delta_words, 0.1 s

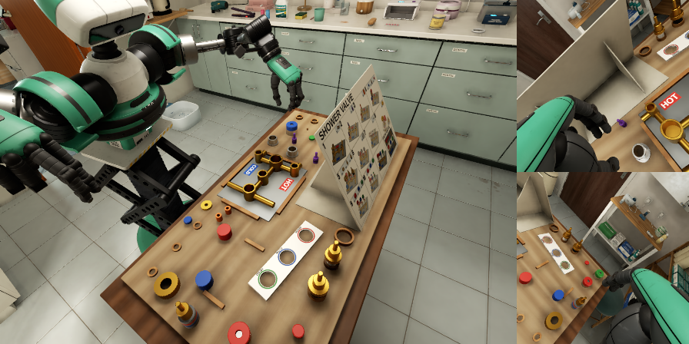R -319 244 258, 0 100 0, 94 0 -34, 96, tips 15 -12 123, 23 106 124, 6 106 125, -10 40 66, -21 39 60. L 52 390 707, 0 100 0, -77 0 64, 33, tips 15 -22 124, 24 -69 126, 6 -71 125, -10 -40 66, -21 -39 60. Base. Camera 604, -6 69 72, 100 8 0

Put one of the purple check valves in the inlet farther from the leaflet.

R right 0t500500500i499500500m499500500r500500500l500500500 L right 16 down 52 away 24 cw 4 close 6t500495499i500503499m500504500r500500499l500500499 B500500500
